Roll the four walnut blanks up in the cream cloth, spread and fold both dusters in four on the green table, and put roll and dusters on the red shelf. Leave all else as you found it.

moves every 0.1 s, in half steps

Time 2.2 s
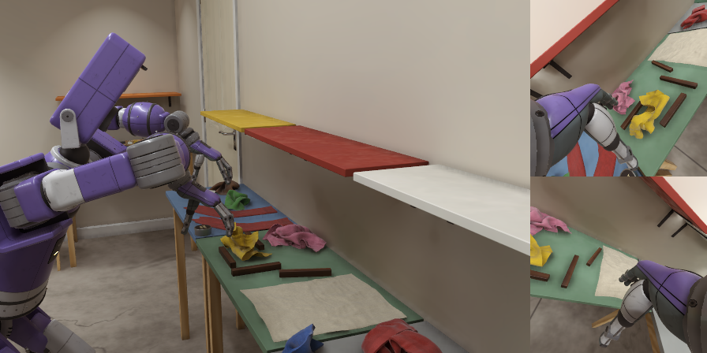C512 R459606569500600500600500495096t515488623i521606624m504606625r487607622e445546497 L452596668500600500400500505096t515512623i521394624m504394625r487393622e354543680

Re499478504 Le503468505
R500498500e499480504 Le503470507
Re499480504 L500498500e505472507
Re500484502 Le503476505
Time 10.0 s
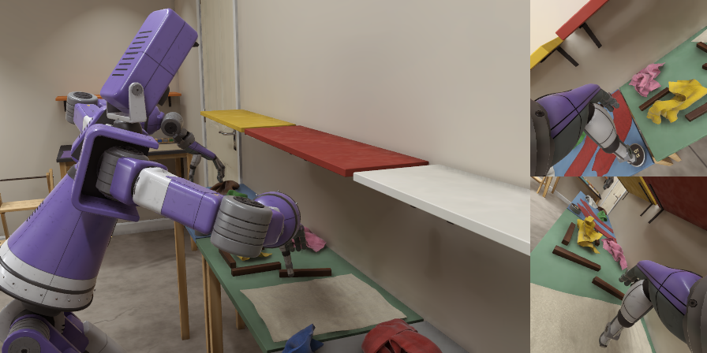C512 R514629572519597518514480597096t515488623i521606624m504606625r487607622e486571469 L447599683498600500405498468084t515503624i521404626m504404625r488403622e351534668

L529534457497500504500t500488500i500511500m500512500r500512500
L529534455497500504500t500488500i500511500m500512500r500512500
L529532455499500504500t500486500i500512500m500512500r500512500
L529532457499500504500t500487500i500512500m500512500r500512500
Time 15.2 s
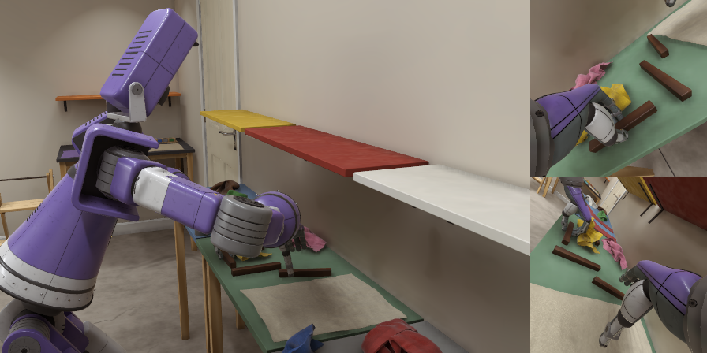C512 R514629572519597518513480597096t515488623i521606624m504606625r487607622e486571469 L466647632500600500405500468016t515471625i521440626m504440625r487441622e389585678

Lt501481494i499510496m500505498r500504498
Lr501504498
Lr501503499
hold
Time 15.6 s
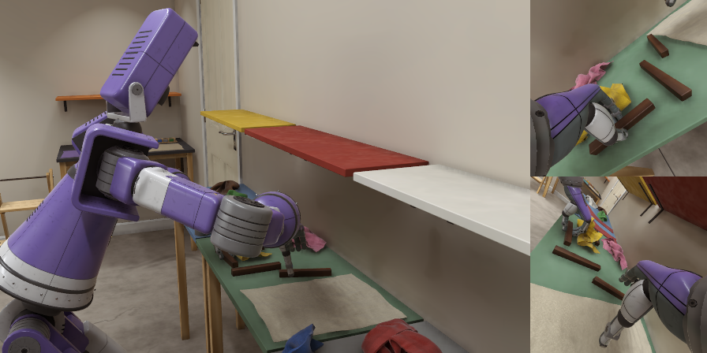C512 R514629572519597518513480597096t515488623i521606624m504606625r487607622e486571469 L466647632500600500405500468014t516469624i520440625m504441625r488443622e389585678

Li500511497
hold
hold
L500492498
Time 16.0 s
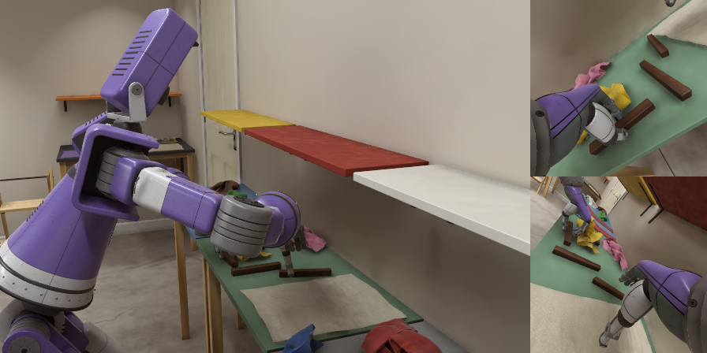C512 R514629572519597518513480597096t515488623i521606624m504606625r487607622e486571469 L466647632500600500405500468014t516469624i521440626m504441625r488443622e389585678

L501480496500502500500
L503468494500504500500
L505460493500506500500
L508462489500512500500
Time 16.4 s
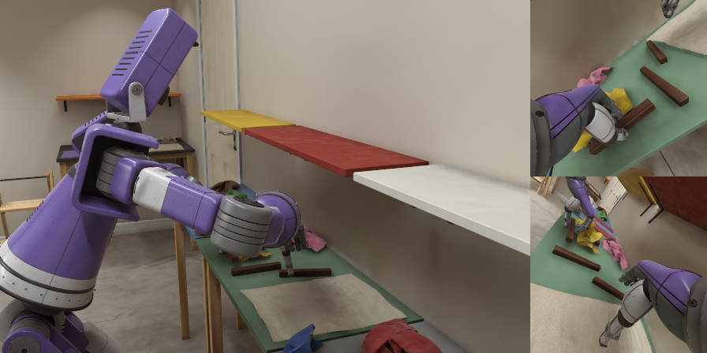C512 R514629572519597518513480597096t515488623i521606624m504606625r487607622e486571469 L466641631500600500404500471014t516469624i521440626m504441625r488443622e390584678

L510470488500518500500
L513478486500526500500
L517482483500532500500e511484506
L520488481500536500500
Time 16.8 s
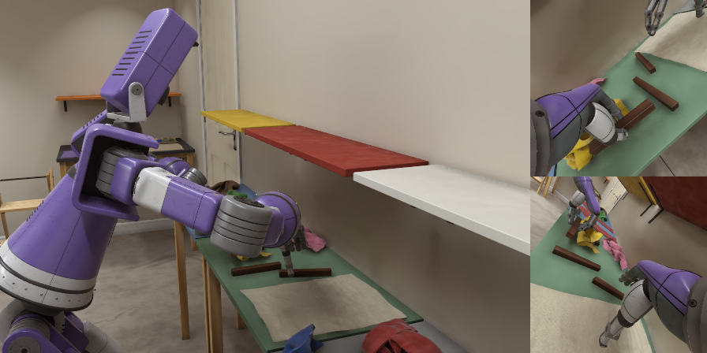C512 R514629572519597518513480597096t515488623i521606624m504606625r487607622e486571469 L469636629500600500401500485014t516469624i521440626m504441625r488443622e392581679

L522490482500536500500
L521492484500536500500
L519492483500538500500t499483494r500502499
L520492481498538500500
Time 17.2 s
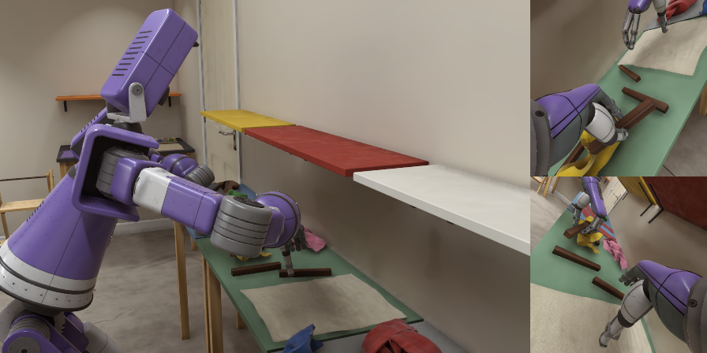C512 R514629572519597518513480597096t515488623i521606624m504606625r487607622e486571469 L474634624500600501401500515014t516469624i521440626m504441625r488443622e395580680

L520492481498538500500
L517496485500536500500
L517498487500536500500
L516500489500538500500
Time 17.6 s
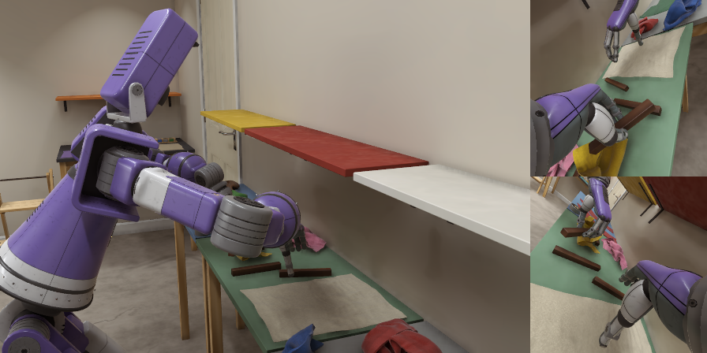C512 R514629572519597518513480597096t515488623i521606624m504606625r487607622e486571469 L478633621500600500409500542014t516469624i521440626m504441625r488442622e399579680

L514500490500538500500
L514504492500538500500
L514506492500536500500
L511508494500536500500e525498497
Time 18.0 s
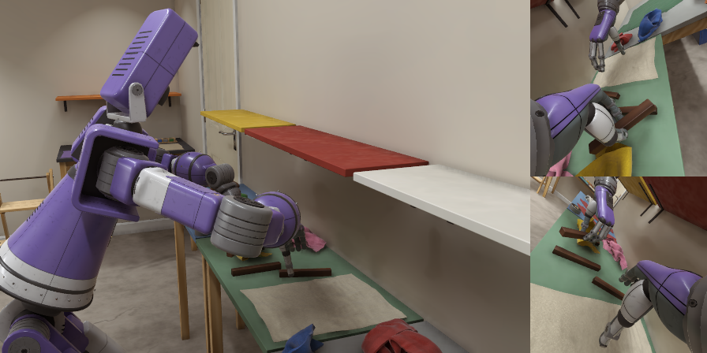C512 R514629572519597518513480597096t515488623i521606624m504606625r487607622e486571469 L480634619500600500422500562014t516469624i521440626m504441625r488442622e404580679

L511508496500538500500
L511510496500538500500
L509510496500536500500
L509508496500538500500
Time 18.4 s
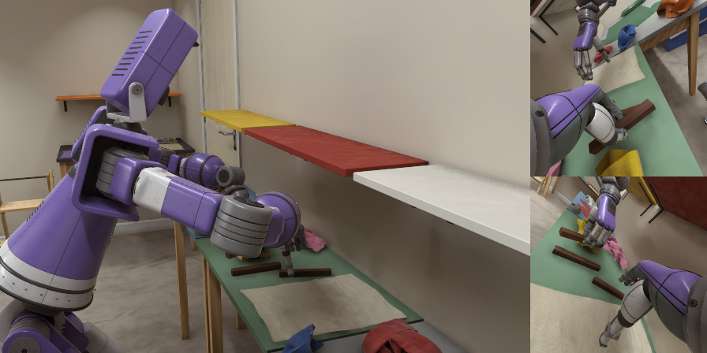C512 R514629572519597518514480597096t515488623i521606624m504606625r487607622e486571469 L483636618499600500444500583014t516469624i521440626m504441625r488442622e409581678

L511508496500538498500
L511510496500536498500t499483495i500511496r500501500
L509512496500532500500
L509514496500528500500
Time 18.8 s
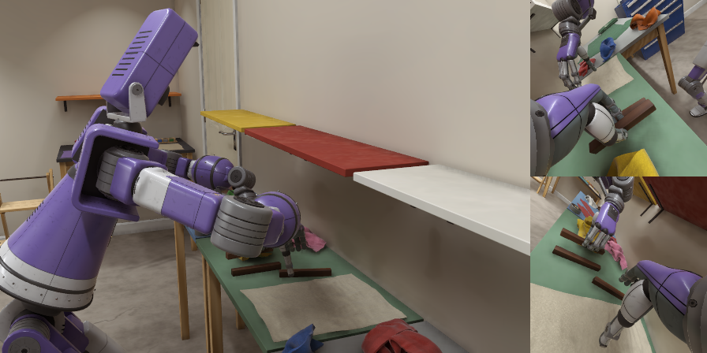C512 R514629572519597518514480597096t515488623i521606624m504606625r487607622e486571469 L485638617500600500468500595014t515469624i521440625m504441625r487442622e415583675

L507516497500522500500
L504520499500516500500
L502524498500508500500
L500526500502504500500
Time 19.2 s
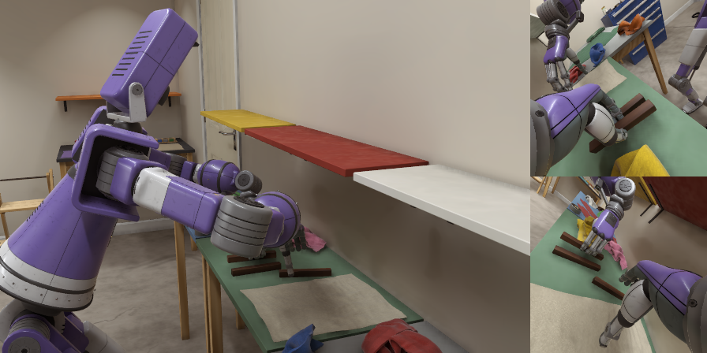C512 R514629572519597518513480597096t515488623i521606624m504606625r487607622e486571469 L486642617500600500479500598014t515470624i521440625m504441625r487442622e419586673

L500526500
L500522500500500500500
L500516500
hold
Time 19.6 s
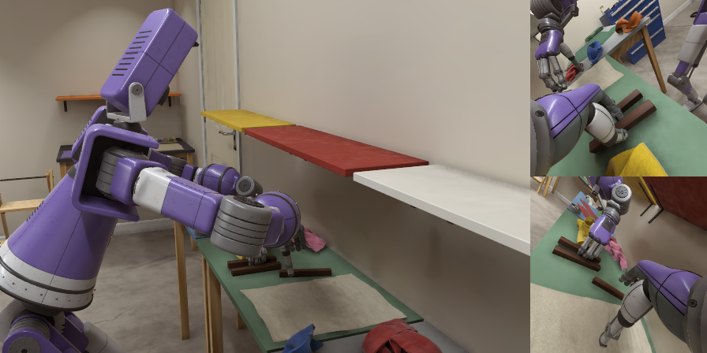C512 R514628572519597518513480597096t515488623i521606624m504606625r487607622e486571469 L486646617500600500480500598014t515470624i521441625m504441624r487442622e419587672

hold
hold
Lt500491498i500505499m500502500
Lt500499500i500501500m500499500r500501500
Lt500501500i500499500r500499500
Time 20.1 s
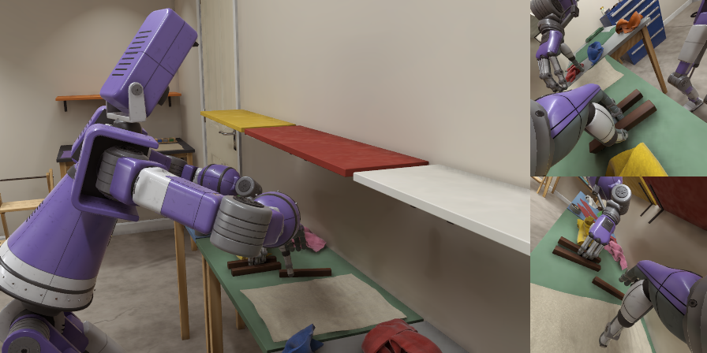C512 R514629572519597518513480597096t515488623i521606624m504606625r487607622e486571469 L486646617501600499480501598015t515471625i522440626m504441625r487442622e419587672

Lt500501500i500498500m500498500r500497500
L498508502t500501499i500497499m500497500r500496500
Lt500502500i500497500m500495501r500496500
Lt500504499i500494500m500491501r500492500
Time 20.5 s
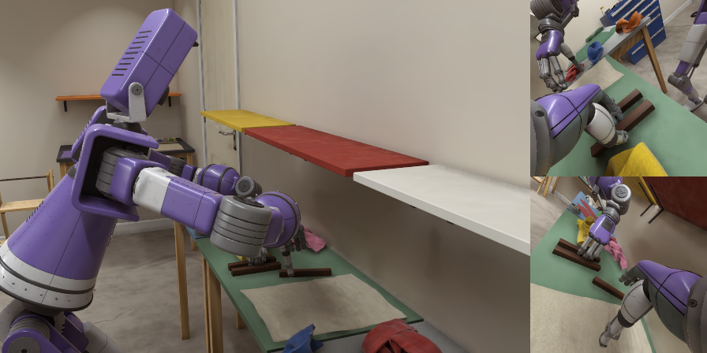C512 R514629572519597518513480597096t515488623i521606624m504606625r487607622e486571469 L486646617501600499480501598019t515473624i522437625m504441623r487438622e419587672

Lt500502500m500489502
Lm500488503
Lt500499500m500489503r500498499
Lm500491502
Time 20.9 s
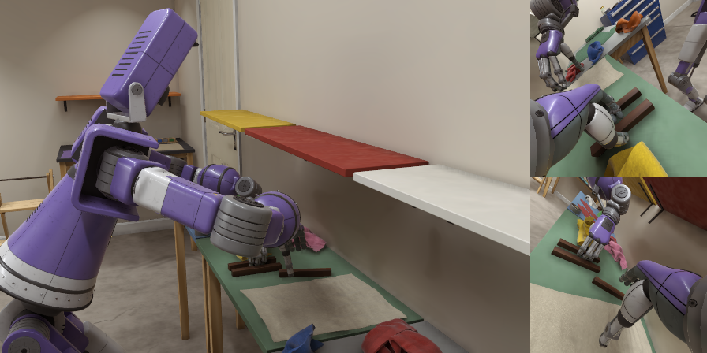C512 R514629572519597518513480597096t515488623i521606624m504606625r487607622e486571469 L486646617501600499480501598028t515475624i522433625m504433625r487432622e419587672

hold
L498506500m500494502
L498506502m500496502
hold
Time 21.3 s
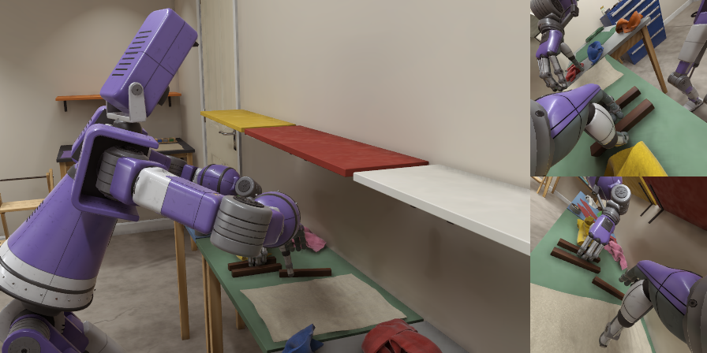C512 R514629572519597518513480597096t515488623i521606624m504606625r487607622e486571469 L486646617501600499480501598029t515475624i522433625m504429626r487431621e418587672

Lm500498501
Lm500499500
Lm499500500
Lm500501500
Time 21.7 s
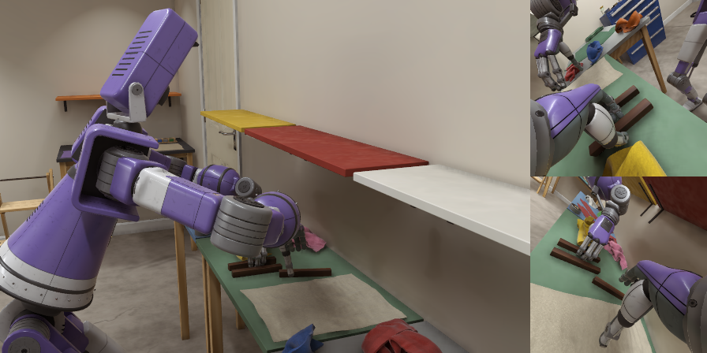C512 R514629572519597518514480597096t515488623i521606624m504606625r487607622e486571469 L486647617500600500480500598030t515475624i522433625m504428626r487431621e419588672

Lm500504499
Rt500502501i500498501m500497500r500497500 L502498500t500501500i499498500m500502499r500499500
R498500502500498500500t500505501i500495501m500495500r500495500 L500490500m500501499
R497500504498496502500t500504501m500495500r500495500 L500480502e501486506
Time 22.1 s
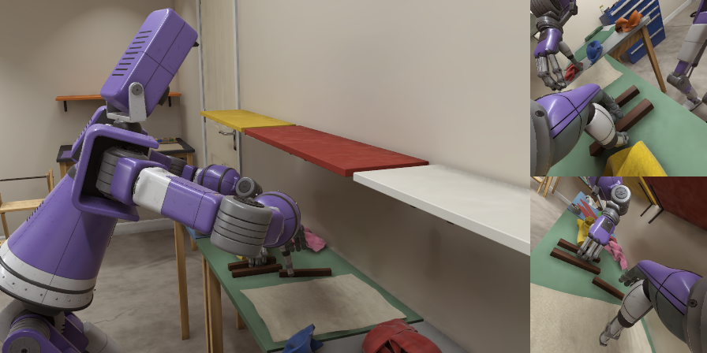C512 R514629572518597518513480597096t515490624i521603625m504604625r488604622e486571469 L486646617500600500480500598029t515475624i521431625m504431625r487430621e419587672

R495500507498494502500t500504501m500499500 L500468502e500480508
R492502509498494502500t500501500m500498500 L500460502
R492502509497492504500m500499500 L499458504500498500500
R492502509497492504500 L499460508500494500500
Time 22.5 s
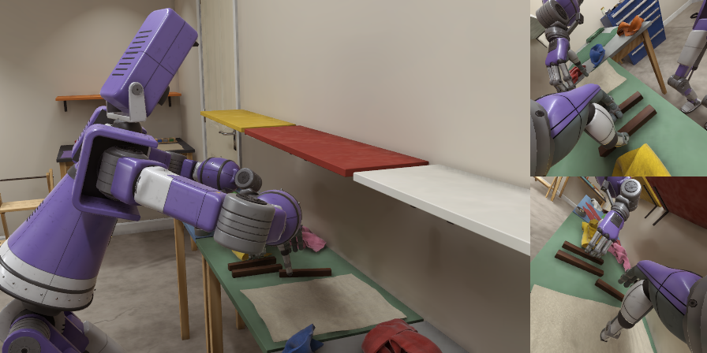C512 R513629574517597517509481598092t515493624i521601625m504601625r488601622e488570471 L486639617500600500480500598030t515476624i521431625m504430625r487430621e418583674

R494500511497492504500 L495464513500486500500
R492500511495492503500 L494468519500480500500
R492500509495492503500 L493472527500474500500
R492500509498492502500 L492476531500470500500
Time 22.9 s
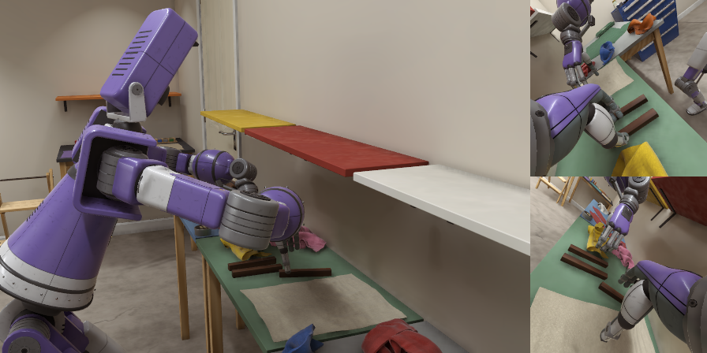C512 R511629576513598515503485599092t515493624i521601625m504601625r488601622e490570474 L485631622500600500466500594030t515476624i521431625m504430625r487430621e413580677

R494500509497492504500 L491480535500468500500
R494502509497492504500 L491480537498466500500
R492502509495492503500 L491482537498464500500
R490502510495490503500 L489482537500462500500
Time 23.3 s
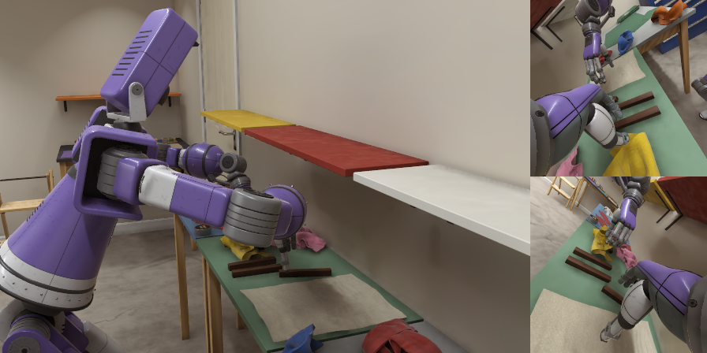C512 R509629578510599513497487599092t515493624i521601625m504601625r488601622e491569477 L483627629500600500444500583030t515476624i521431625m504430625r487430621e404575680

R492500511498490502500 L491482537500464500500
R494500511498492502500 L493484537500464500500
R492500513497492504500 L495486538500464500500
R489500514497492504500 L495490540500464500500
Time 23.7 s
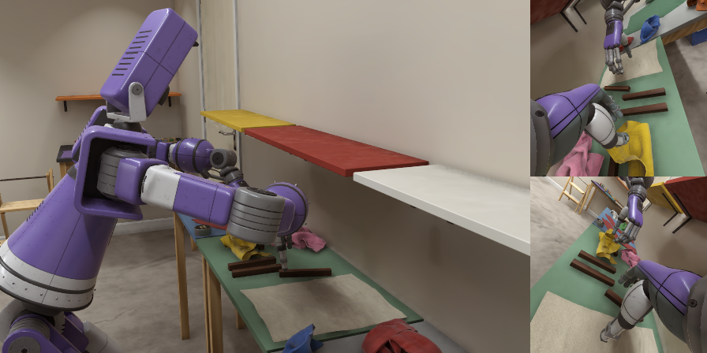C512 R507629580507599512491489599092t515493624i521601625m504601625r488601622e493569480 L481623637500600500424500565030t515476624i521431625m504430625r487430621e396571682

R489502516495492503500 L498494540500464500500
R486502520495492503500 L498496540500464502500
R485502524496492501500 L500498541500464500500
R483502527496492501500 L502500543500464500500
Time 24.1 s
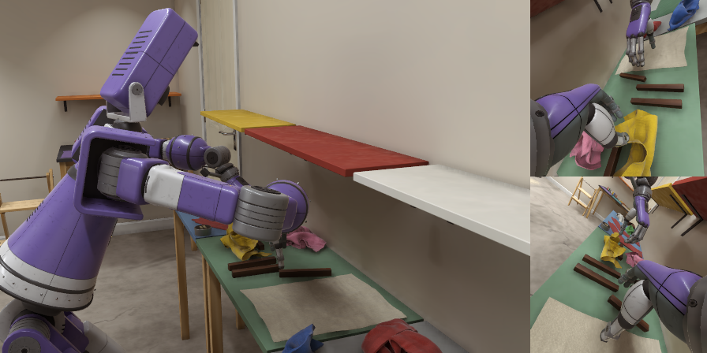C512 R504630584504599509485492599092t515493624i521601625m504601625r488601622e495570485 L481622646500600500409500542030t515476624i521431625m504430625r487430621e390568683

R482502531498492502500 L504502543500464500500
R479504535498492502500 L504504543500464500500
R476504538496492501500 L502504543502464500500
R474504540496492501500 L502504543502464500500
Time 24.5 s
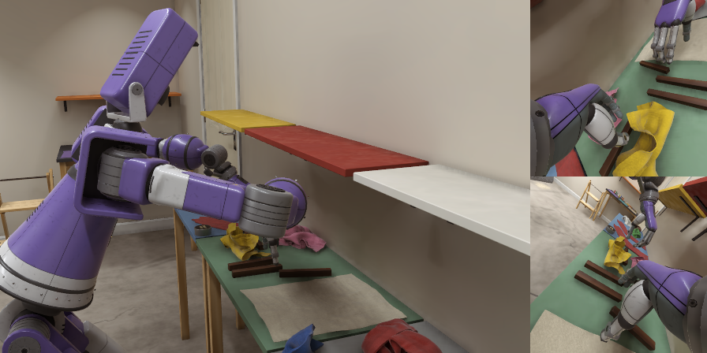C512 R500630591503600507479494598092t515493624i521601625m504601625r488601622e497571493 L481623655500600500401500517030t515476624i521431625m504430625r487430621e387566683

R474504542496492501500 L504504542500462500500
R473504544496492501500e511498549 L504504542500462500500
R473502544496494501500e511496551 L502504541500464500500
R473502544496494501500e509500551 L502504541500466500500e500494500
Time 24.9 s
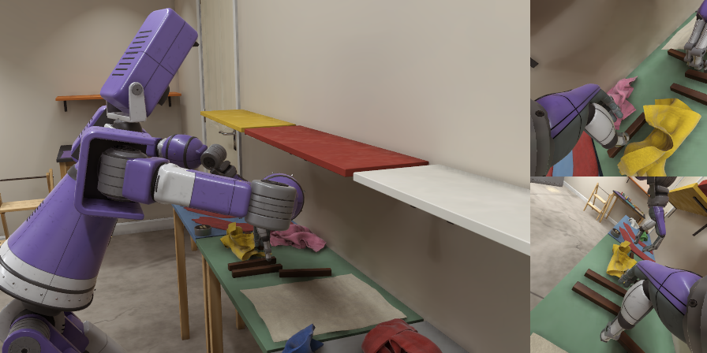C512 R495631599502600504475497597092t515493624i521601625m504601625r488601622e500571503 L482624663500600500400500492030t515476624i521431625m504430625r487430621e386566683

R474504542496492501500e505502550 L505510538502468500500
R474506542496492501500e503504551 L507518536502470500500
R479518535498494502500e500508543 L510540522500478500500
R485528524500496502500e496516530 L514554513500486500500
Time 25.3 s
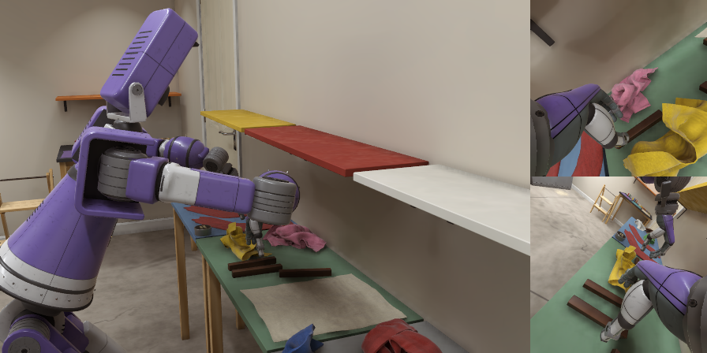C512 R489632608501600500470500595092t515493624i521601625m504601625r488601622e500572513 L483627671500600500405500470030t515476624i521431625m504430625r487430621e388567683

R493530513 L515552507500492500500
R497526506 L512540502
R500516502 L504522499
L500508500
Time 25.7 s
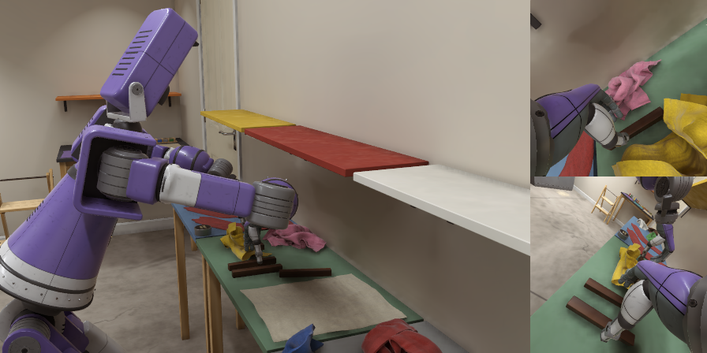C512 R488638610500600500468500595092t515493624i521601625m504601625r488601622e500575516 L486637672500600499406499465030t515476624i521431625m504430625r487430621e391571682

hold
hold
R500504500 L500504498
R500510500 L500510498
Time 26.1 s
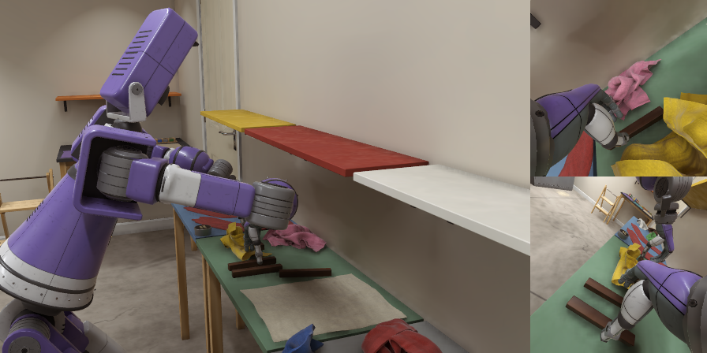C512 R488639610500600500468500595092t515493624i521601625m504601625r488601622e499575516 L486638672500600500406500465030t515476624i521431625m504430625r487430621e391571682

R500516500 L503516496
R500518500 L503520494
R500520500 L501524494
R498522500 L501524494
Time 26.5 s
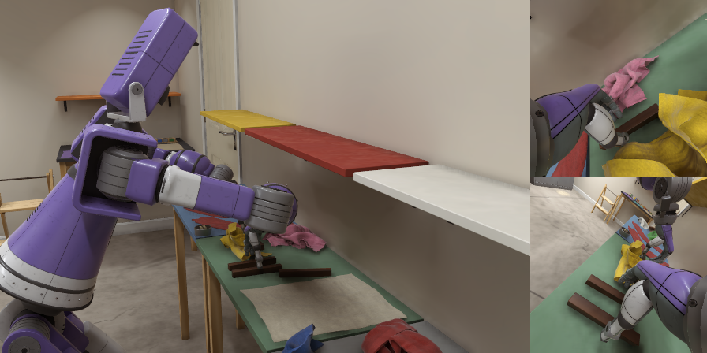C512 R488643610500600500468500595092t515493624i521601625m504601625r488601622e499577516 L486642671500600500406500466030t515476624i521431625m504430625r487430621e393573682

R498522500 L503524494
R500520500 L501524494
R500518500 L501520494
R500512500 L500512498
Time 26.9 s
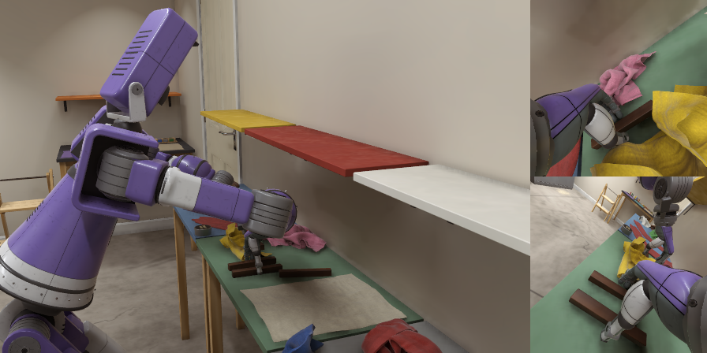C512 R488647610500600500468500595092t515493624i521601625m504601625r488601622e498580517 L486646670500600500406500466030t515476624i521431625m504430625r487430621e394576681

R500506500 L500506498
hold
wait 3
Rt500507500i500494500m500494500r500494500 Lt500496500i500505500m500505500r500505500
Rt500512500i500488500m500489500r500489500 Lm500510500r500509500
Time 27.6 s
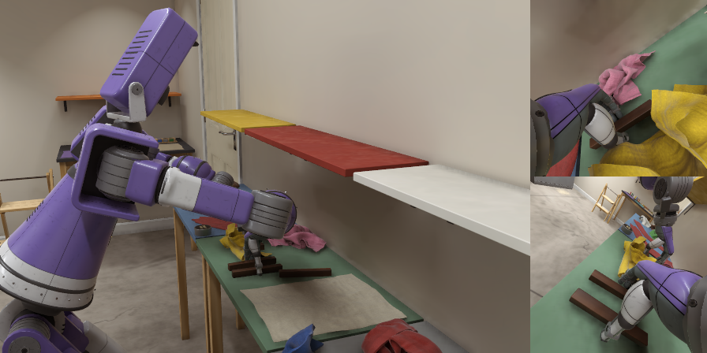C512 R488647610500600500468500595089t515495624i521599625m504599625r488600622e498580517 L486647669500600500406500466028t515475624i521432625m504431625r487431621e394576681

Rt500512500i500488500m500488500r500488500 Lt500496500i500505500m500505500r500504500
Rt500512500i500488500m500488500r500488500 Lt500496500i500505500m500505500r500505500
Rt500513500i500488500m500488500r500488500 Li500505500
Rt500513500i500488500m500488500r500488500 Lt499496500
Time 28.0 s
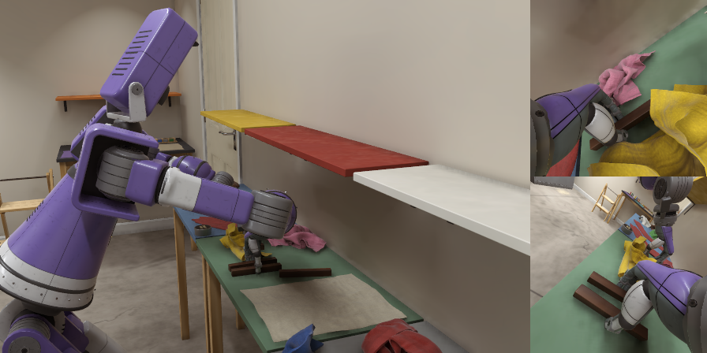C512 R488647610500600500468500595057t515511624i521583625m504584625r488584622e498580517 L486647669500600500406500465017t516470624i521438626m504439625r487439621e394576681

Rt500511500i500488500m500488500r500488500 Lt500497499r500504500
Rt500509500i500489500m500488500r500489500 Lt500490497i500506498m500504499r500506500
Rt500508500i500495500m500495500r500495500 Lt501484495i500510497m500505498
Rt500498500i500499500r500495500 Lt501482495i500510497m501506498r501503499
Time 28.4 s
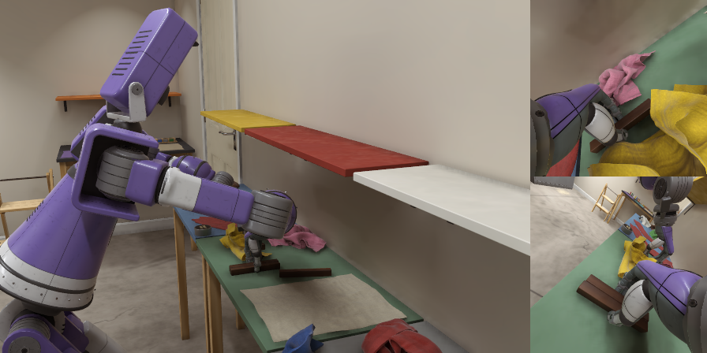C512 R488647610500600500468500595035t515521625i521571626m504571626r488571622e498580517 L486647669500600500406500466015t516470624i521439625m504440625r487442622e394576681

Rt500503499i500498499r500495500 Lr501504499
Rt500509498i500494499m500498499r500497500
Rt501516497i500491498m500496499r500497499 Lt500485495m500504498r500503499
Rt501516497i500491498m500496499r500496499 L500500500500498500500t500487496i499508497
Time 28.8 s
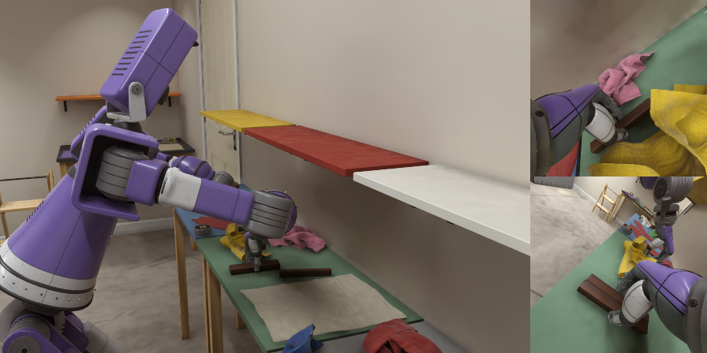C512 R488647610500600500468500595034t516521624i521570625m504570625r487569622e498580517 L486647669500600500406500466014t516469624i521440626m504441625r487443622e394576681

Rt501517497i499489498m500494499 Lt500488497i500507498m500503499
Rt500517496 Lt500489497i500506498
Rm500495499 Lt499489497m500502499
Lt499490497r500502499
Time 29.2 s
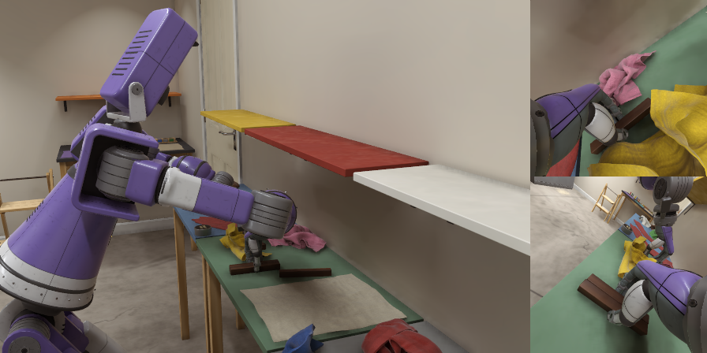C512 R488647610500600500468500595033t516521624i520569626m504569625r487568622e498580517 L486647669500600500406500465015t517470624i521440626m504441625r487443622e394576681

Ri500489497
hold
Lt499489497r501501500
Rt500518496 Lt499488497
Ri500490498 Lt499487497i499507498
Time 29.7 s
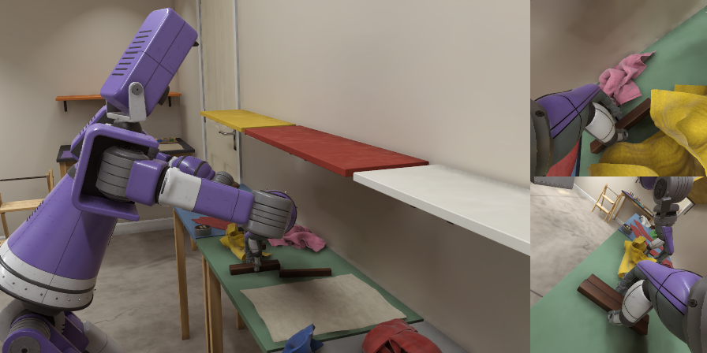C512 R488647610500600500468500595033t516521624i521569625m504569625r487567622e498580517 L486647669500600500406500465015t516470624i521440626m504441625r488443622e394576681

Lm500503499r500502499
Lt499488497
Rt499518496
Lt499490497i500506498m500503499
Lt499491497i500505498m500502499
Ri500490497 Lt499492497
Lt499492498
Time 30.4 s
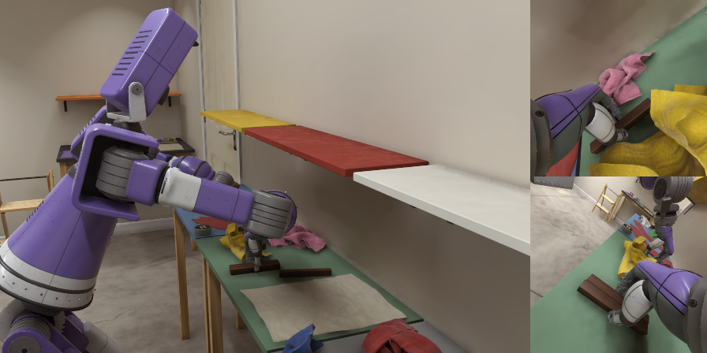C512 R488647610500600500468500595033t515521624i521569626m504569625r487568622e498580517 L486647669500600500406500465015t516470624i521439625m504440625r487443622e394576681

Lt499489497i500506498m500503499
Lt500484495i500509497m500504498
Lr500503499
hold
